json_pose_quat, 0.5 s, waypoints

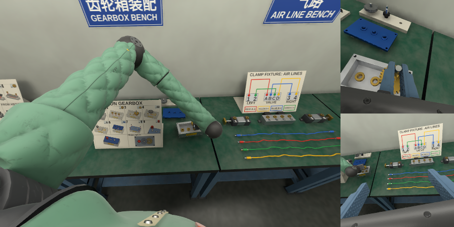R 421 -583 1372, 77 40 -50, 46 -89 1, 110. L 717 14 935, 71 42 -57, 51 -86 0, 11. Base. Head 16 47. Camera 137 16 1591, 65 19 -74, 28 -96 -1
{"right": {"position": [0.421, -0.583, 1.372], "rotation": [0.115, -0.840, -0.207, -0.487], "gripper": 0.110}, "left": {"position": [0.717, 0.014, 0.935], "rotation": [0.122, -0.854, -0.233, -0.449], "gripper": 0.011}, "base": [0.000, 0.000, 0.000], "head": [0.279, 0.820]}

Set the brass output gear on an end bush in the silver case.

{"right": {"rotation": [0.115, -0.840, -0.207, -0.488]}, "left": {"position": [0.716, 0.013, 0.907], "rotation": [0.123, -0.853, -0.233, -0.450], "gripper": 0.000}, "head": [0.278, 0.820]}
